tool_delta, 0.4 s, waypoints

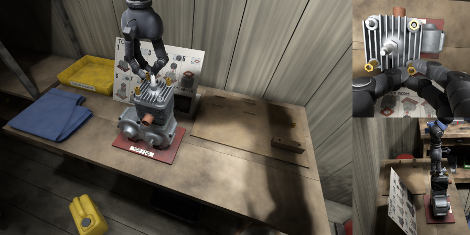R -88 302 473, -1 100 0, -94 -1 34, 0, tips 0 -14 176, 15 11 178, -15 -1 174. Base. Camera 606, 0 74 68, 100 0 0

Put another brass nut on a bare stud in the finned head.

R502498499500501552500t500499500i500501500m500502500 B500500500
